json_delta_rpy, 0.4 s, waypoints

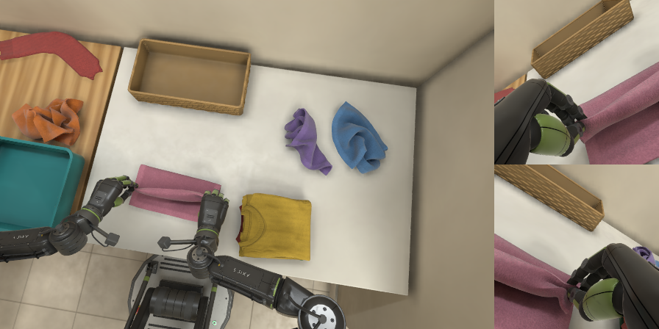R 476 -146 46, 27 11 -96, 96 -7 26, 0, tips 17 48 121, 22 61 127, 3 54 124, -12 50 121, -27 52 109. L 473 102 50, 24 -17 -96, -96 9 -26, 0, tips 17 -50 120, 23 -60 127, 5 -54 124, -12 -49 122, -27 -51 109. Base. Camera 445 -270 897, 19 3 -98, 15 -99 0

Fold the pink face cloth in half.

{"right": {"position": {"x": -8.4, "y": 0.9, "z": -15.4}, "rotation": {"roll": -0.4, "pitch": -0.7, "yaw": -0.1}, "thumb": {"thumb_x": 5.3, "thumb_y": 35.4, "thumb_z": -25.3}, "index": {"index_x": -2.4, "index_y": -31.9, "index_z": -15.4}, "middle": {"middle_x": 1.7, "middle_y": -11.2, "middle_z": -6.0}, "ring": {"ring_x": 0.0, "ring_y": 0.4, "ring_z": 0.0}, "little": {"little_x": 0.1, "little_y": 0.0, "little_z": 0.0}}, "left": {"position": {"x": -10.0, "y": 0.8, "z": -17.6}, "rotation": {"roll": -0.1, "pitch": -0.5, "yaw": 0.0}, "thumb": {"thumb_x": 4.8, "thumb_y": -32.1, "thumb_z": -23.9}, "index": {"index_x": -4.0, "index_y": 31.5, "index_z": -15.5}, "middle": {"middle_x": -0.1, "middle_y": 12.3, "middle_z": -6.7}, "ring": {"ring_x": 0.0, "ring_y": 0.1, "ring_z": 0.0}, "little": {"little_x": -0.1, "little_y": 0.1, "little_z": 0.0}}, "base": {"forward": -0.1, "left": 0.0, "turn_left": 0.0}}
